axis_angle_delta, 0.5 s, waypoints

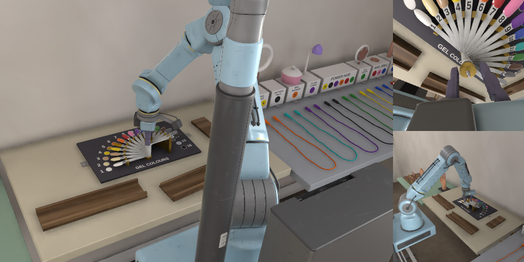R 535 1 889, 1 0 -100, 82 -57 1, 36. Base. Camera -444 513 1679, 68 -48 -56, -53 -84 8

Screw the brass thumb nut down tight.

position: 0.1 -0.6 0.0; rotation: 0.00 0.00 1.00 19.9; gripper: 0.0
base: 0.0 0.0 0.0
